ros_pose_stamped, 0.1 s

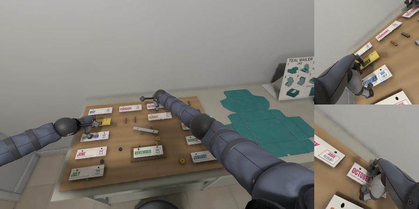R 731 -82 876, 0 1 -100, 100 0 0, 30, tips 16 16 107, 16 78 108, 6 44 74, -10 40 66, -21 39 60. L 542 283 943, 0 0 -100, -100 1 0, 37, tips 15 -11 113, 15 -83 114, 6 -43 74, -10 -40 66, -22 -39 59. Base. Camera 129 -10 1550, 67 -9 -73, -13 -99 0
right_pose: {position: {x: 0.7309, y: -0.0817, z: 0.8760}, orientation: {x: -0.708, y: -0.706, z: -0.001, w: 0.003}}
right_gripper: {position: 0.0299}
right_thumb: {thumb_x: 0.0160, thumb_y: 0.0157, thumb_z: 0.1075}
right_index: {index_x: 0.0161, index_y: 0.0775, index_z: 0.1079}
right_middle: {middle_x: 0.0063, middle_y: 0.0435, middle_z: 0.0742}
right_ring: {ring_x: -0.0096, ring_y: 0.0401, ring_z: 0.0656}
right_little: {little_x: -0.0214, little_y: 0.0393, little_z: 0.0595}
left_pose: {position: {x: 0.5418, y: 0.2825, z: 0.9429}, orientation: {x: 0.704, y: -0.710, z: 0.000, w: 0.002}}
left_gripper: {position: 0.0373}
left_thumb: {thumb_x: 0.0152, thumb_y: -0.0108, thumb_z: 0.1133}
left_index: {index_x: 0.0151, index_y: -0.0828, index_z: 0.1141}
left_middle: {middle_x: 0.0063, middle_y: -0.0433, middle_z: 0.0742}
left_ring: {ring_x: -0.0100, ring_y: -0.0405, ring_z: 0.0658}
left_little: {little_x: -0.0217, little_y: -0.0390, little_z: 0.0593}
base: {forward: 0.0000, left: 0.0000, turn_left: 0.000}

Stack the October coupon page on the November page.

right_pose: {position: {x: 0.7310, y: -0.0816, z: 0.8718}, orientation: {x: -0.708, y: -0.706, z: -0.001, w: 0.003}}
right_gripper: {position: 0.0248}
right_thumb: {thumb_x: 0.0160, thumb_y: 0.0196, thumb_z: 0.1065}
right_index: {index_x: 0.0161, index_y: 0.0735, index_z: 0.1079}
right_middle: {middle_x: 0.0063, middle_y: 0.0435, middle_z: 0.0743}
right_ring: {ring_x: -0.0096, ring_y: 0.0400, ring_z: 0.0656}
right_little: {little_x: -0.0212, little_y: 0.0394, little_z: 0.0596}
left_pose: {position: {x: 0.5417, y: 0.2824, z: 0.9429}, orientation: {x: 0.704, y: -0.710, z: 0.000, w: 0.002}}
left_gripper: {position: 0.0369}
left_thumb: {thumb_x: 0.0151, thumb_y: -0.0107, thumb_z: 0.1133}
left_index: {index_x: 0.0150, index_y: -0.0831, index_z: 0.1139}
left_middle: {middle_x: 0.0063, middle_y: -0.0434, middle_z: 0.0737}
left_ring: {ring_x: -0.0101, ring_y: -0.0398, ring_z: 0.0651}
left_little: {little_x: -0.0214, little_y: -0.0390, little_z: 0.0593}
